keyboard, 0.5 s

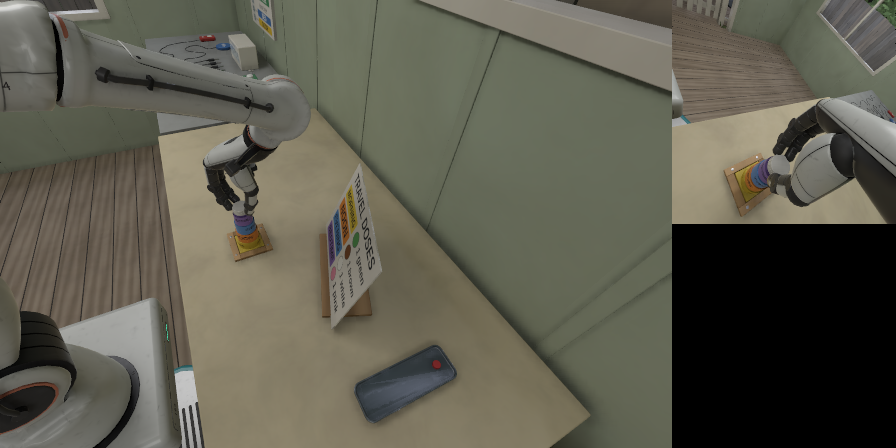R -206 487 521, 0 100 0, -87 0 49, 29, tips 22 40 177, 34 90 178, 8 92 178, -15 60 80, -31 59 73. Base. Camera 625, 3 72 69, 100 -4 0

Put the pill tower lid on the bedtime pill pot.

> a1 f2 e28 x14 thumb -1 0 0
